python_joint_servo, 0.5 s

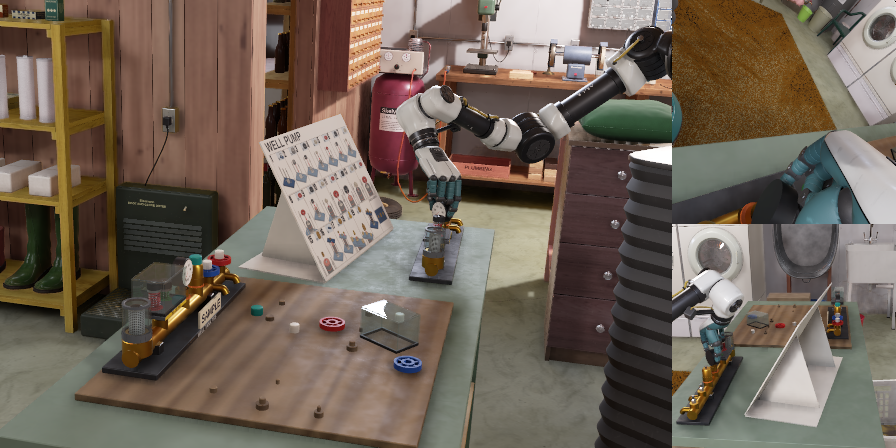R joints 34 34 77 67 -108 -74, 468 -402 989, 0 -1 -100, 17 98 -1, 29, tips 15 15 124, 15 74 126, 7 44 74, -10 40 66, -22 39 60. Torso joints 446. Base. Camera 1891 808 1482, -65 -71 -28, -75 66 4
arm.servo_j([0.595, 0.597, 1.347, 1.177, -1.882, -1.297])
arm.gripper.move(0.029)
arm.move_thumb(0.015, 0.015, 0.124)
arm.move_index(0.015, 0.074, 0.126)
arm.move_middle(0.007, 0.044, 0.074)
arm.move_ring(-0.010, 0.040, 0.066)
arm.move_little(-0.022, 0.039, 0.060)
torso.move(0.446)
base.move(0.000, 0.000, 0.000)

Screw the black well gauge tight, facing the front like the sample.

arm.servo_j([0.221, 0.689, 1.814, 0.877, -1.368, -0.275])
arm.gripper.move(0.010)
arm.move_thumb(0.018, 0.049, 0.116)
arm.move_index(0.020, 0.041, 0.114)
arm.move_middle(0.007, 0.044, 0.069)
arm.move_ring(-0.010, 0.040, 0.061)
arm.move_little(-0.021, 0.040, 0.055)
